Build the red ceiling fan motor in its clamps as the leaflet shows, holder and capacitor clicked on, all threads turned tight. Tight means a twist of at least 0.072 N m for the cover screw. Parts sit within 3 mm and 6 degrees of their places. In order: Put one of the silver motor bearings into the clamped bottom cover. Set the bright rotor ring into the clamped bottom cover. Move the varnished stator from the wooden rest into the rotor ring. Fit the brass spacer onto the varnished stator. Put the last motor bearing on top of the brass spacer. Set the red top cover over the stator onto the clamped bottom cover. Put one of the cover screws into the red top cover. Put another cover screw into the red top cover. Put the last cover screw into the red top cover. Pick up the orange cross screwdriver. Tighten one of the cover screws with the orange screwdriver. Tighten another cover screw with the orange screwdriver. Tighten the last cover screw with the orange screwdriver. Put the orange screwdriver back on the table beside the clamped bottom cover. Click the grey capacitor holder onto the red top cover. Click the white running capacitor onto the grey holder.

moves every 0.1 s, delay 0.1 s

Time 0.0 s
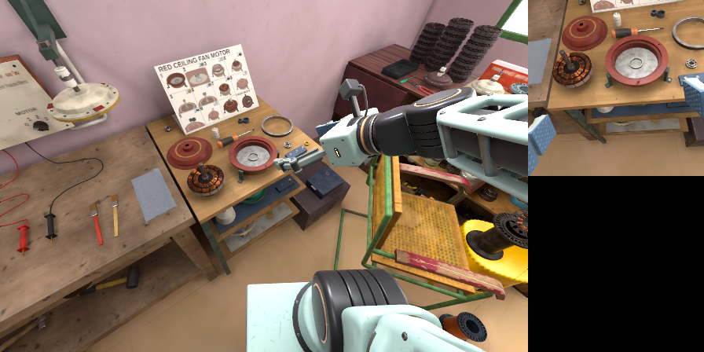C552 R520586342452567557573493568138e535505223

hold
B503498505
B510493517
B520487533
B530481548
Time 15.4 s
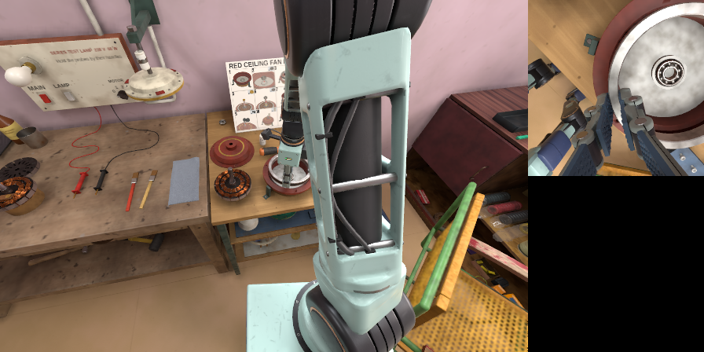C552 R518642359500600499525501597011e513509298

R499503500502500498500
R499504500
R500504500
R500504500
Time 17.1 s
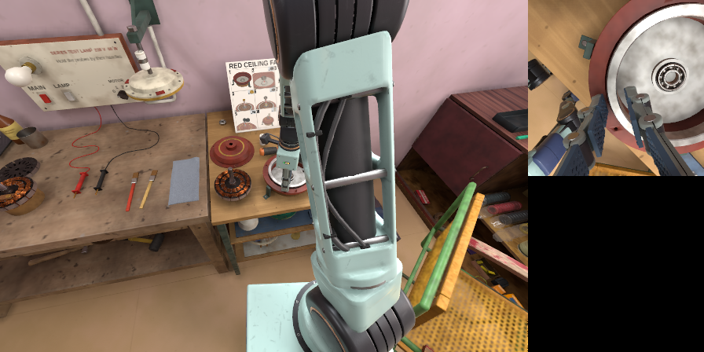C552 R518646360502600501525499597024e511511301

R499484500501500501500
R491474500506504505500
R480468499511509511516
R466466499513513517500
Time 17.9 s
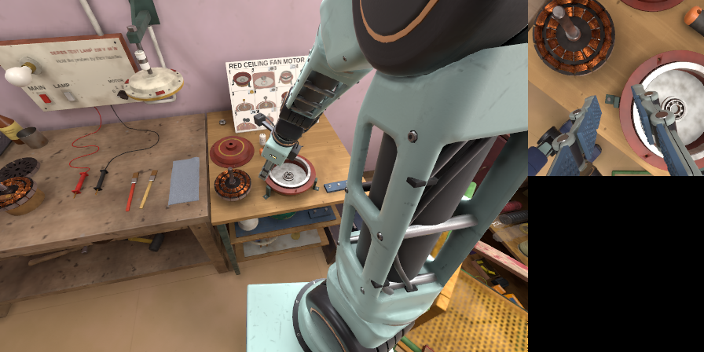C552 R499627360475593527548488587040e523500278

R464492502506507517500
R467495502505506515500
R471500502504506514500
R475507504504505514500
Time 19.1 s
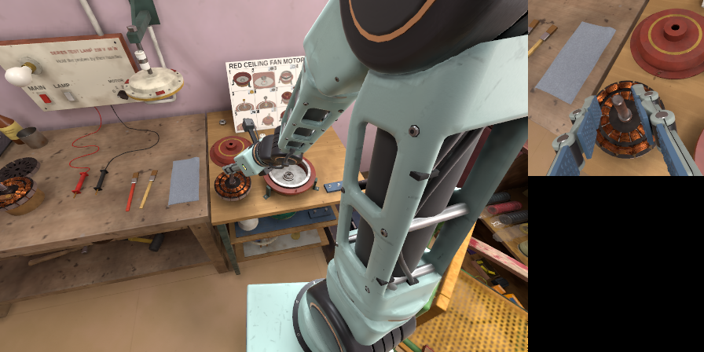C552 R475626362448572546566499575040e521502283

R494522506
R494520504
R495517504
R497510503
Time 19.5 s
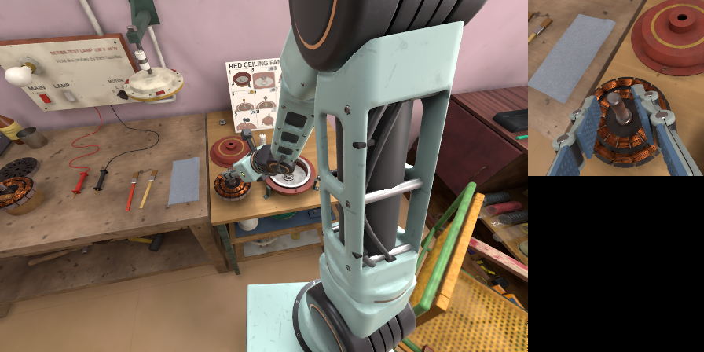C552 R472635364447572545565500576040e515506293

hold
hold
R501500499500500500460
hold
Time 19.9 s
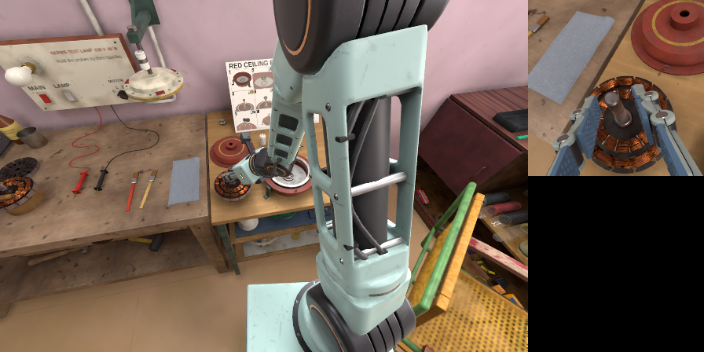C552 R471638365447572545565500576040e514508296

R500500500
hold
hold
hold
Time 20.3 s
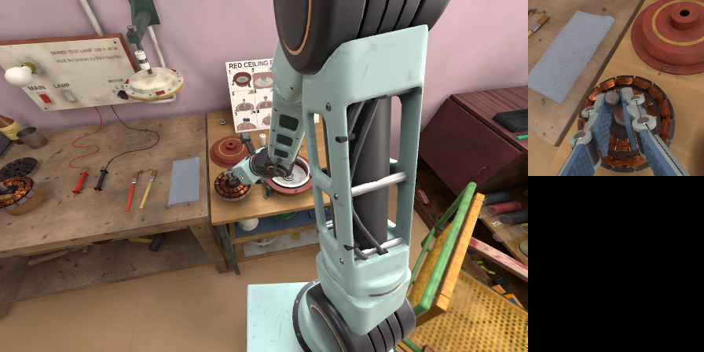C552 R472638365447572545565500576015e514508296

hold
hold
R500487500
R502474501
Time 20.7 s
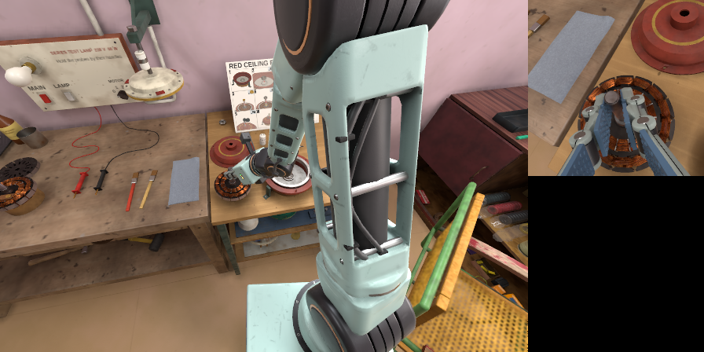C552 R472638365447572545565500576014e514508296

R512462505501501500500
R527461507500502500500
R541463510500502500500
R549470511500502500500
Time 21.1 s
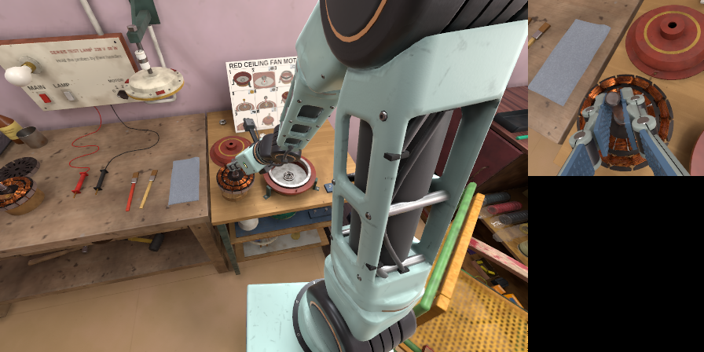C552 R477627366449573545566500575014e522503285

R553476513501503500500
R554484513501503500500
R554488513501503501500
R555492512502503502500
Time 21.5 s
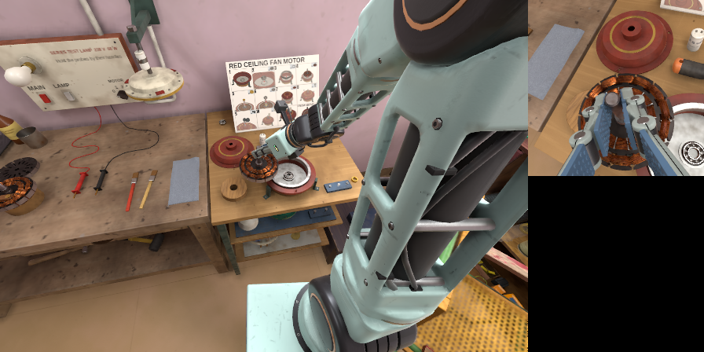C552 R499618371451574546568500573014e529501280

R552501511502503502500
R545510509502503501500
R528517505
R511518501
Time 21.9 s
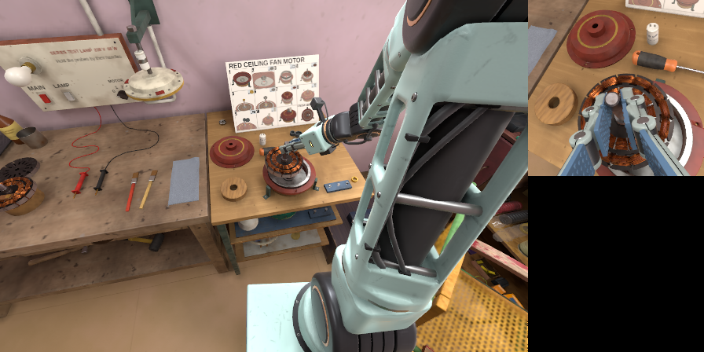C552 R521620376451572548571501571014e533503288

R500510498
hold
hold
hold
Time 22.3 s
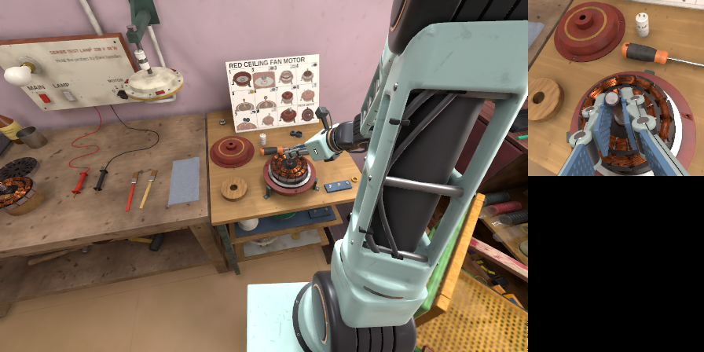C552 R523626376452572549571500570014e533505294

hold
R501497498501500501500
R501498498502500501500
R501500499503500502500
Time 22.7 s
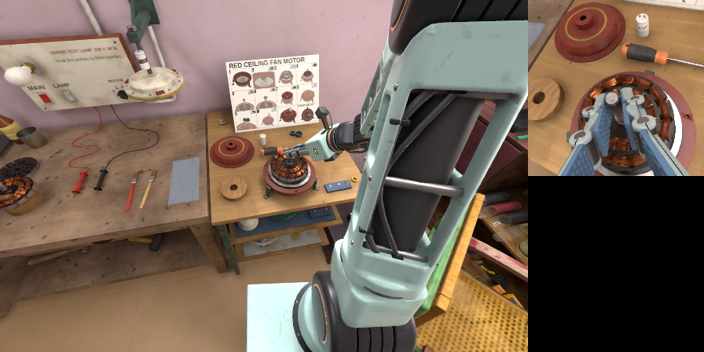C552 R524626376451572550571500570014e533505294

R502501499504500503500
R503501499504500503500
R503501498
R501501498501500501500
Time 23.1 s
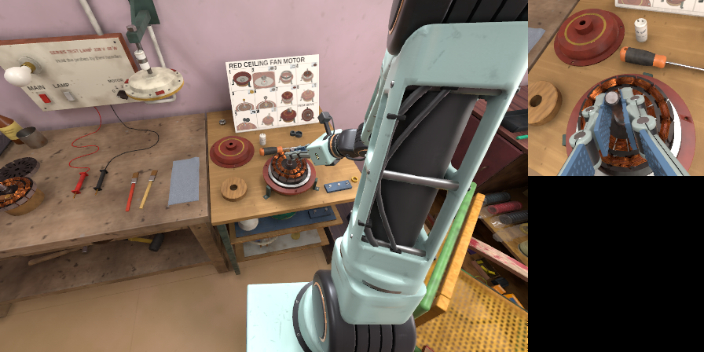C552 R524628376449568553572499570014e535507297

R500502499
R500502499
R501501498
R502503498
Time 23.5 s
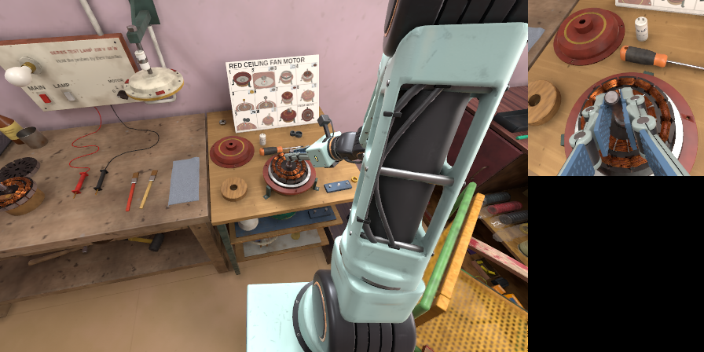C552 R524629377449567554572499570014e535508299

R501505499
R501507500
R501498500500500500500
hold
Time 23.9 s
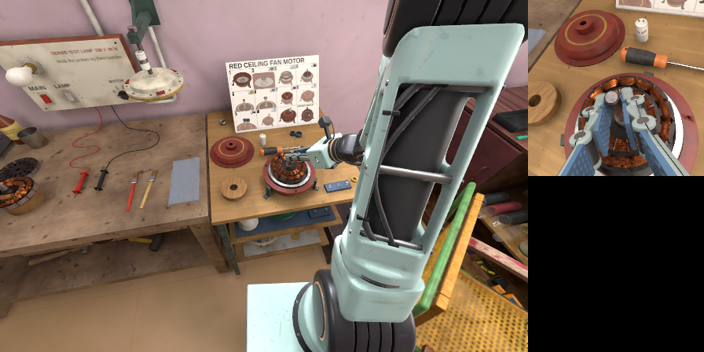C552 R524630377448566554571499570014e536508301

hold
R501498500500500500500
hold
hold
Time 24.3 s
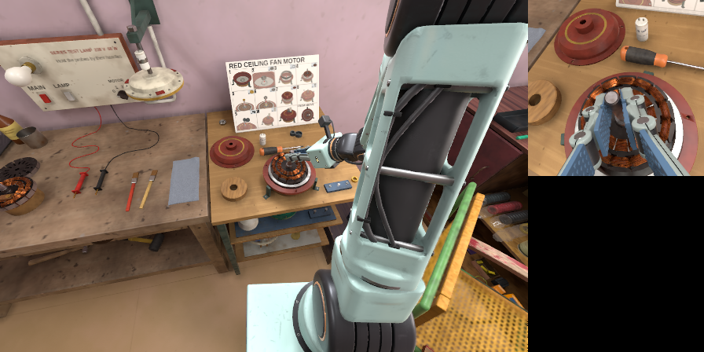C552 R524629376448567554571499570014e535508299

R501497500500500500500
R501493500
R501490499
R500489499
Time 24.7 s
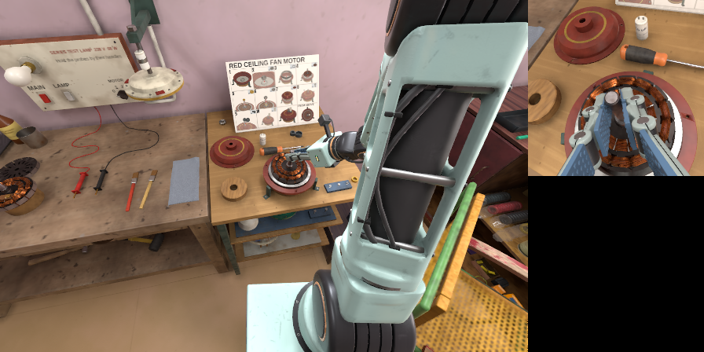C552 R524629376449568553571499570014e535508298

hold
hold
hold
hold
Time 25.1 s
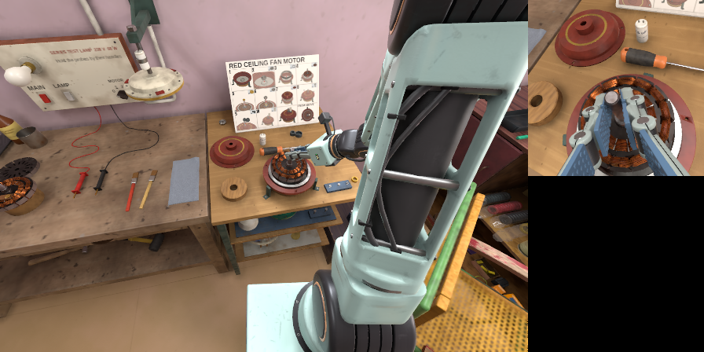C552 R524628376449568553571499570014e535507297

hold
hold
R501495498
hold
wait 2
